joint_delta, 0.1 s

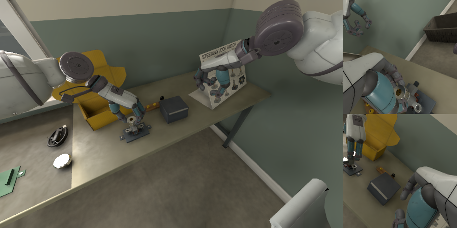R joints 143 93 -93 139 80 -68 35, 542 -348 202, 1 0 -100, 97 25 1, 13, tips 24 35 133, 26 82 135, 9 54 92. L joints 129 34 -97 103 122 -59 -58, 644 -44 94, 2 -3 -100, 43 90 -2, 29, tips 22 -33 153, 33 -83 155, 9 -82 154. Torso joints 283. Base. Camera 249 -36 485, 63 -32 -71, -46 -89 0

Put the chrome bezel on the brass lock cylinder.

R499500499500500501499500t500499500i500500500m500500500 L476438530416558322259485t500484496i500508498m500508497 B500500500
